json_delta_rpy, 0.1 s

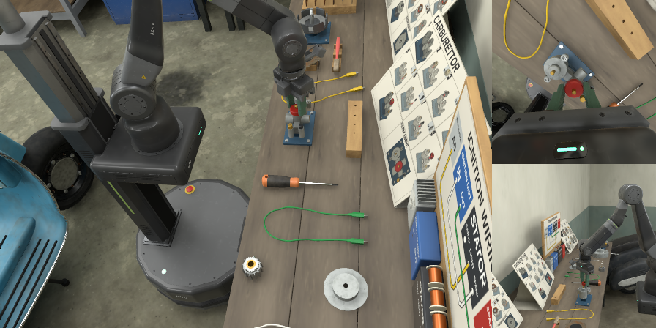R 482 72 929, 0 0 -100, 74 -67 0, 35. Base. Camera 635 -717 1732, -25 57 -78, 97 18 -18

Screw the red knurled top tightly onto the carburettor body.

{"arm": {"position": {"x": -0.2, "y": 0.7, "z": -0.1}, "rotation": {"roll": 0.0, "pitch": 0.0, "yaw": -12.7}, "grip": 0.01}}
